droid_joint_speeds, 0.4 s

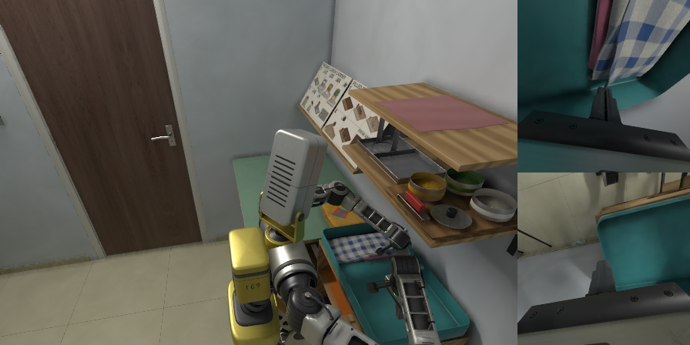R joints 84 55 -70 129 89 -104 72, 359 -201 969, 13 -4 -99, -1 100 -4, 0. L joints 84 16 -105 70 52 -83 57, 601 161 828, 43 44 -79, 0 87 49, 2. Torso joints 364. Base. Camera -109 -663 1826, 11 84 -53, 99 -16 -5

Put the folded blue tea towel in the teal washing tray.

[0.00, 0.00, 0.00, 0.00, 0.00, 0.00, 0.00, 1.00, 0.04, -0.30, -0.31, -0.17, -0.14, -0.28, -0.03, 0.97, -0.002, 0.000, 0.000, 0.000]
